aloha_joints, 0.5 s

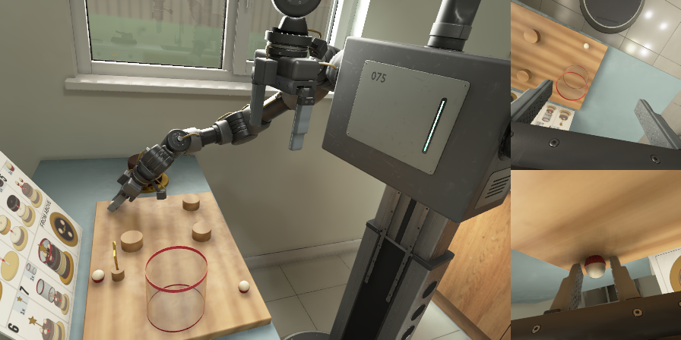R joints 13 47 -17 83 -28 -47 77, 574 -560 40, 58 -28 -77, 43 90 0, 37. L joints 149 -9 -119 106 -33 45 -146, 383 -53 449, 0 0 -100, 0 100 0, 110. Torso joints 833. Base. Camera 695 352 615, -52 -74 -43, -84 52 12
[2.597, -0.162, -2.080, 1.844, -0.581, 0.794, -2.557, 1.00, 0.230, 0.826, -0.292, 1.444, -0.496, -0.817, 1.350, 0.33, 0.833, 0.000, 0.000, 0.000]

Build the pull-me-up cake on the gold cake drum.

[2.597, -0.162, -2.080, 1.844, -0.581, 0.794, -2.556, 1.00, 0.227, 0.827, -0.292, 1.445, -0.493, -0.816, 1.350, 0.30, 0.833, 0.000, 0.000, 0.000]
